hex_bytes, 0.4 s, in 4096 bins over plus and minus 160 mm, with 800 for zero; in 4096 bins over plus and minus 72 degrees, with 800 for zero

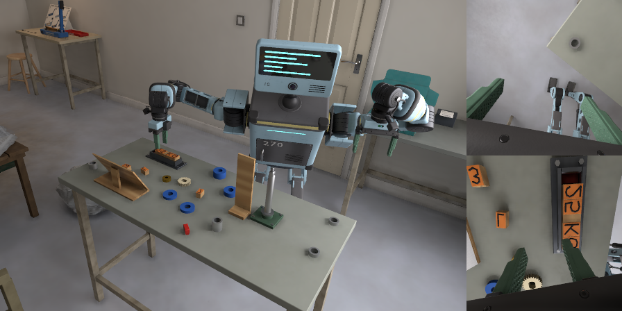R -287 733 1398, 0 100 1, 40 -1 92, 50. L 525 571 1103, 1 100 0, -99 1 16, 110. Base. Camera 858, 2 49 87, 100 -5 0

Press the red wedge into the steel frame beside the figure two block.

4E948F7CB7FD80371A8C0800800800800800800000800800800
